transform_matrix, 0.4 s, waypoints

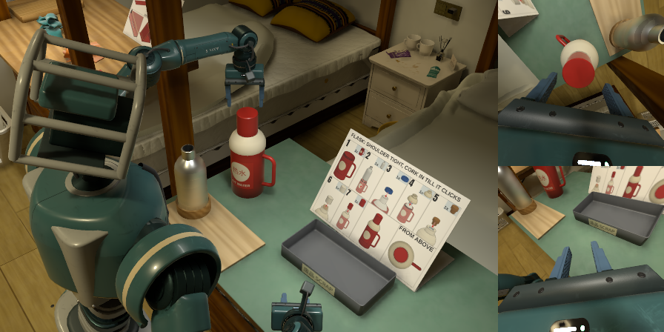R 355 -223 148, 58 64 -51, 75 -67 1, 38. L 627 300 345, 0 0 -100, -75 66 0, 86. Base. Camera -194 -727 1156, 49 60 -63, 77 -63 0
right matrix: 0.332 0.746 0.578 0.355 0.382 -0.666 0.640 -0.223 0.862 0.009 -0.506 0.148; gripper: 0.038
left matrix: -0.664 -0.748 0.005 0.627 -0.748 0.664 -0.002 0.300 -0.002 -0.005 -1.000 0.345; gripper: 0.086
base: 0.000 0.000 0.000

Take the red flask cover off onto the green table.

right matrix: 0.332 0.746 0.578 0.355 0.382 -0.666 0.640 -0.223 0.862 0.008 -0.506 0.148
left matrix: -0.664 -0.748 0.005 0.628 -0.748 0.664 -0.002 0.292 -0.002 -0.005 -1.000 0.320
